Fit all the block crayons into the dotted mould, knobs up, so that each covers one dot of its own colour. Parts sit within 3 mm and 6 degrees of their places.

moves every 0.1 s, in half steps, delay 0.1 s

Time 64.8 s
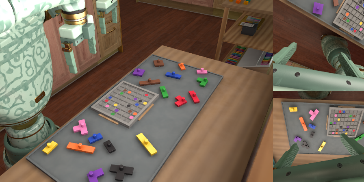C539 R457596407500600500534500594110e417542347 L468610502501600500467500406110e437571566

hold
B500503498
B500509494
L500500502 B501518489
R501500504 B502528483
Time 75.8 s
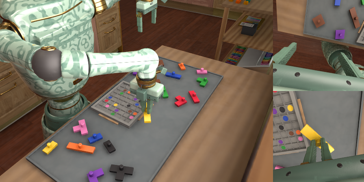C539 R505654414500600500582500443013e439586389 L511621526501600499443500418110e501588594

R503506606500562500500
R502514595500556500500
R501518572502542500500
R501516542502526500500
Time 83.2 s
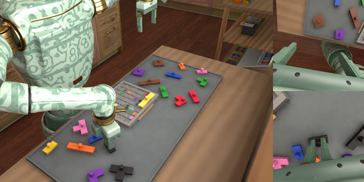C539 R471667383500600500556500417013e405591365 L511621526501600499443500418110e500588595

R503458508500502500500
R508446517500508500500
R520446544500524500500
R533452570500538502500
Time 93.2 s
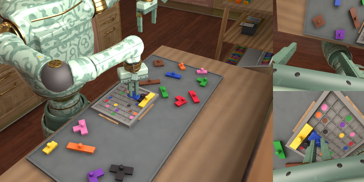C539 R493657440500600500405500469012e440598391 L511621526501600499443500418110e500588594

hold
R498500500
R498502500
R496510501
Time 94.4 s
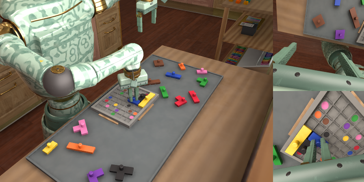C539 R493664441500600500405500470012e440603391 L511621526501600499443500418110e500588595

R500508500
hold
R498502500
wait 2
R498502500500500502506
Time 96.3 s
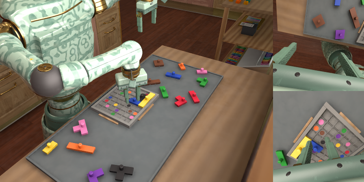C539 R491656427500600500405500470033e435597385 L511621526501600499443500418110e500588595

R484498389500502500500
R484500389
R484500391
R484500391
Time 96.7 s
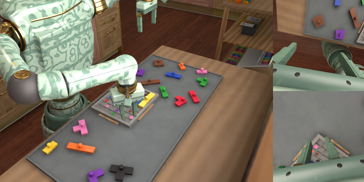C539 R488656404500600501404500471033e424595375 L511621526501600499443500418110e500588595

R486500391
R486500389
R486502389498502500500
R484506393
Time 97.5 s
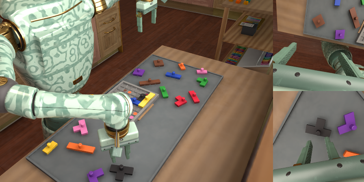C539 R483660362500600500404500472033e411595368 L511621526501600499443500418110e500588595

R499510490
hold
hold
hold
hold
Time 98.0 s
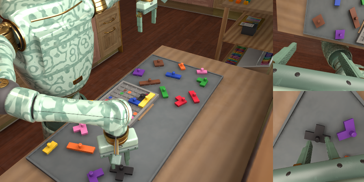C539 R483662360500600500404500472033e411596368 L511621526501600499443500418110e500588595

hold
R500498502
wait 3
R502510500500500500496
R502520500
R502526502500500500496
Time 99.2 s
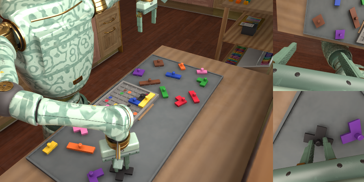C539 R483667360500600500404500472023e413599368 L511621526501600499443500418110e500588595

R498504500
hold
R498504500500500500496
hold
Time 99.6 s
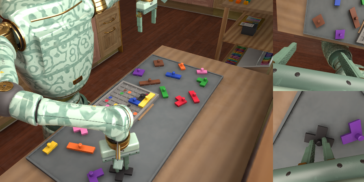C539 R483667360500600500404500472019e413600368 L511621526501600499443500418110e500588595

R498504500500500500496
hold
R498504500500500500497
hold
R498504500500500500497
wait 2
R498494500
R498480500
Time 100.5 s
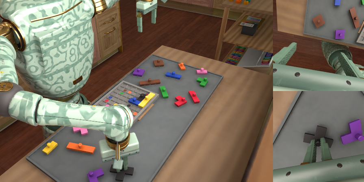C539 R483667360500600500404500472012e412600368 L511621526501600499443500418110e500588595

R501458504500496500500
R500444512500490500500
R498444533500472500500
R498452549500452500500
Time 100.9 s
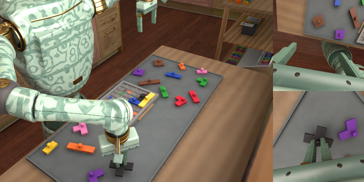C539 R483660361500600500405500469012e412596368 L511621526501600499443500418110e500588595

R498468563500438502500
R499484569500434502497
R499496573502432500500
R499498573502430500500
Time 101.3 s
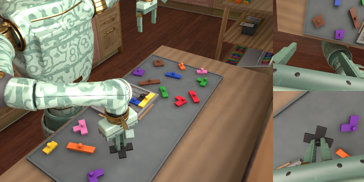C539 R483653373500600499425499434012e411590367 L511621526501600499443500418110e500588595

R497500573502430500500
R497500573500430500500
R499498571500432500500
R499498571502432500500
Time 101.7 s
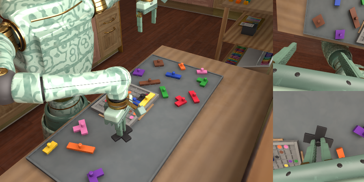C539 R483654388500600500466500406012e414589369 L511621526501600499443500418110e500588595

R499498573502432500500
R497500573500432500500
R497498573500430500500
R499498571502430500500
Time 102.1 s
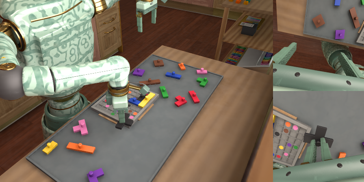C539 R483653403500600500515500401012e418587371 L511621526501600499443500418110e500588595

R499498571502432500500
R497500571500432500500
R497498573500432500500
R499498573502430500500
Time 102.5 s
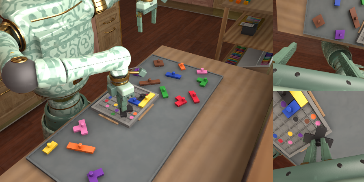C539 R482653417500600500561500421012e425585376 L511621526501600500443500418110e500588595

R499500571502430500500
R499504571500432500500
R498510565500440500500
R499516555500450500500
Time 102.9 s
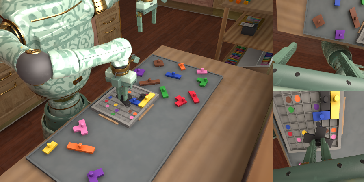C539 R482654432500600500592500460012e432583383 L511621526501600500443500418110e501588595

R498516534502466500500
R498512518502480500500
R499506506
hold
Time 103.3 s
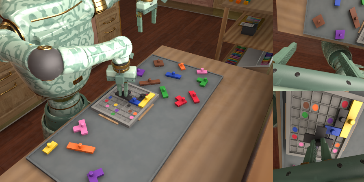C539 R482657440500600500599500486012e437584387 L511621526501600499443500418110e500588595

hold
R496508499500500500500
R494518497
R496526497
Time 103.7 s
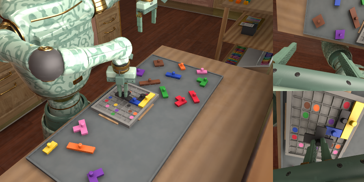C539 R482659440500600500599500487012e437585387 L511621526501600499443500418110e500588595

R498524498
R498520500
R500514500
R502510500
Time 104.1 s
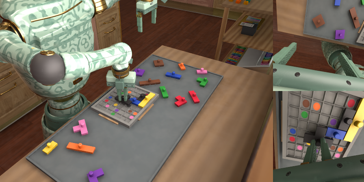C539 R481663440500600500599500487012e437588387 L511621526501600499443500418110e500588595

R502508500
R500508502
R500508500
R500504500
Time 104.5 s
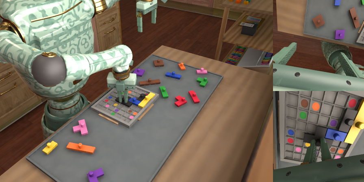C539 R482665440500600500599500487012e437589387 L511621526501600499443500418110e500588595

R498502500500498500500
hold
hold
R498502500500500500506
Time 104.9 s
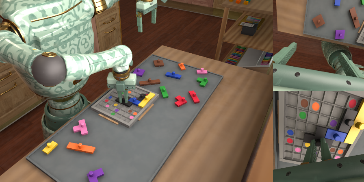C539 R482665440500600500599500488012e437589387 L511621526501600499443500418110e500588595

hold
hold
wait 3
R498484500
R498466498
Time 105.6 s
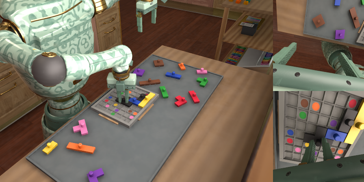C539 R482665440500600500599500488018e437589387 L511621526501600499443500418110e500588595

R497452490
R493454477500500500516
R487470447
R480488420
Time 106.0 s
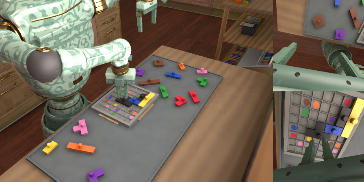C539 R481658438501600500599499488030e435584385 L511621526501600499443500418110e500588595

R475498402
R473500399
R473500399
R473500399
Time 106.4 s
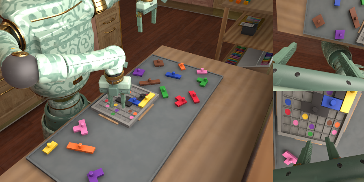C539 R477656419501600500599499488034e423582375 L511621526500600499443500418110e500588595

R475500398500502502500
R475498398
R475498398
R473498399
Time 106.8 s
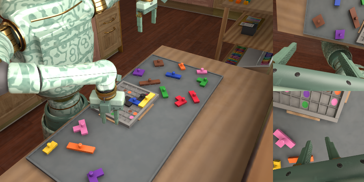C539 R472656398500600501599500487034e409581367 L511621526501600499443500418110e500588595

R473500399
R473500397
R475502396
R475506400
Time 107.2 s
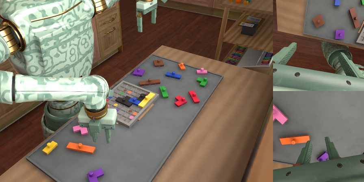C539 R466656377500600501599500487034e398582363 L511621526501600499443500418110e500588595

R476516410
R480524424
R485524449
R493518475
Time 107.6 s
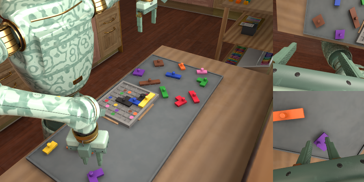C539 R462659358500600501599500487034e392584362 L511621526501600499443500418110e500588595

R497510490
hold
hold
hold
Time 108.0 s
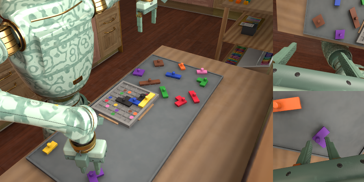C539 R461662354500600501599501487034e392585361 L511621526501600499443500418110e500588595

R498508500498500498496
R496518501
R494526501500500500496
R496526501500500500496
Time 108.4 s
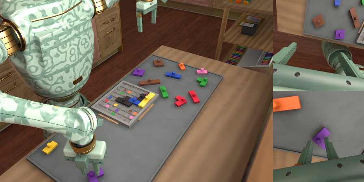C539 R460664354500600500599500487028e392586361 L511621526501600499443500418110e500588595

R500518500500500500496
R500510500500500500496
R500506500500500500496
R498506500500500500497
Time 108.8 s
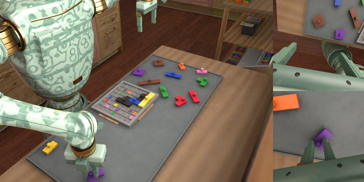C539 R460667354500600500599500487020e392588361 L511621526501600499443500418110e500588595

R498506500500500500496
hold
R498506500500500500496
hold
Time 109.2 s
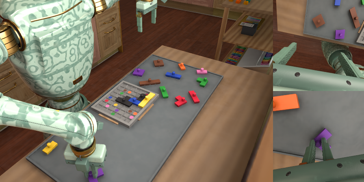C539 R460667354500600500599500487013e392588361 L511621526501600499443500418110e500588595

R500506500500500500497
hold
R500506500500500500497
R500506500500500500497
R500506500500500500497
R500506500500500500497
hold
R500504500
R500494500500500500497
R500480500
R501458506500502500500
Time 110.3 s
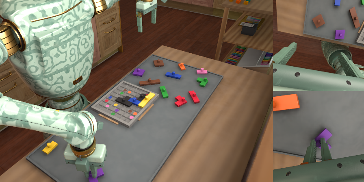C539 R460667354500600500599500487012e392588361 L511621526500600499443500418110e500588595

R503444520500508500500
R510444549500518500500
R518452578500530500500
R525468600500538502500
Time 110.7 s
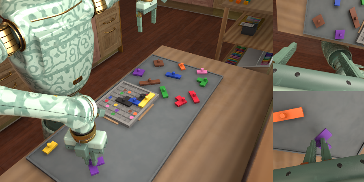C539 R461656361500600500598499478012e391583362 L511621526501600499443500418110e500588595

R526484612500542502500
R527496616502542500500
R525500616502544500500
R525500614500544500500
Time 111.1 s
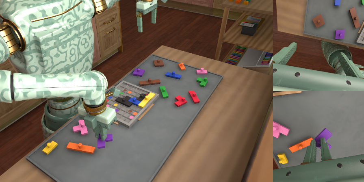C539 R467653384500600500587500450012e398582363 L511621526501600500443500418110e500588595

R527500616500544500500
R527498614500544500500
R525500614502544500500
R525502614502542498500
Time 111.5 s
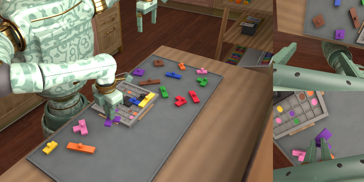C539 R472653407499600499567500426012e412583368 L511621526501600500443500418110e501588595

R525504614500542498500
R523510602500538500500
R521516586502534500500
R513516557502522500500
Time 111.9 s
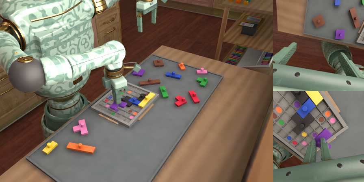C539 R477655430500600499544500410012e427587377 L511621526501600499443500418110e501588594

R506512530500512500500
R501506510
hold
hold
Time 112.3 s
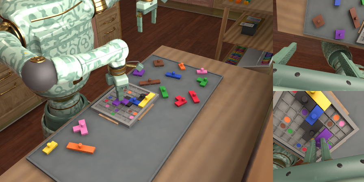C539 R479657435500600500536500407012e432590382 L511621526501600499443500418110e500588595

R498500500
R498502500
R498510498
R496518497500498498500
R496522499
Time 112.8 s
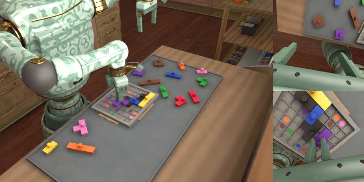C539 R479659435500600500536500407012e432590382 L511621526501600499443500418110e500588595

R498522500
R498520500
R498516500
R500510500
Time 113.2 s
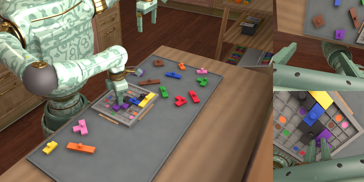C539 R478664435500600500537500407012e432593382 L511621526501600499443500418110e500588595

R500508502
R500508502
R500508502
hold
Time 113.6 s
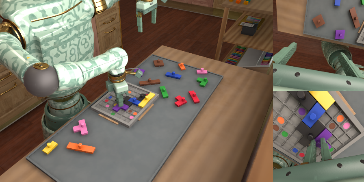C539 R478665435500600500537499407012e432594382 L511621526501600499443500418110e500588595

hold
R498502500500500502506
hold
R500502500500500500500
hold
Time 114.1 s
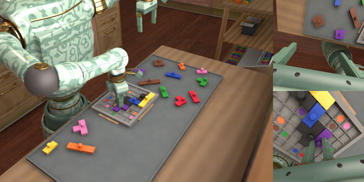C539 R478665435500600500537500407018e432595382 L511621526501600499443500418110e500588595

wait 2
R500486500
R498468498
R491452493
R478452483500500500516
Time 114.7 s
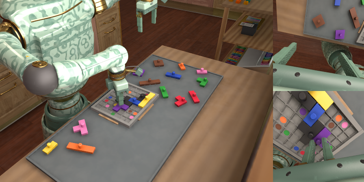C539 R478661435500600500537500407018e432593382 L511621526500600499443500418110e500588595

R457468463
R437488446
R423498433
R418500430
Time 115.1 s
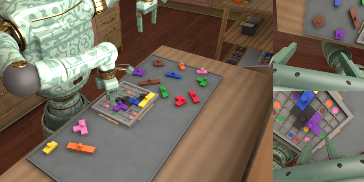C539 R468656427501600500537500407034e423588375 L511621526500600499443500418110e500588595

R416500430
R416500430
R418498428
R418500428
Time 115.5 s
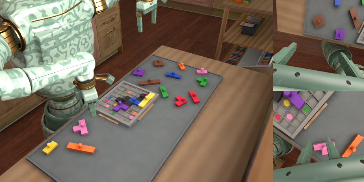C539 R452656412501600500537500407034e403587364 L511621526500600499443500418110e500588595

R416500428
R416500428500498502500
R416502430
R418508430
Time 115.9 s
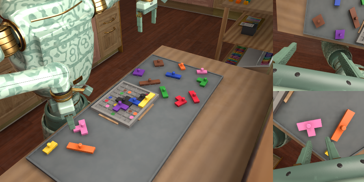C539 R435656397501600500538500407034e377587360 L511621526500600499443500418110e500588595

R425518437
R439524445
R459524463
R477520479
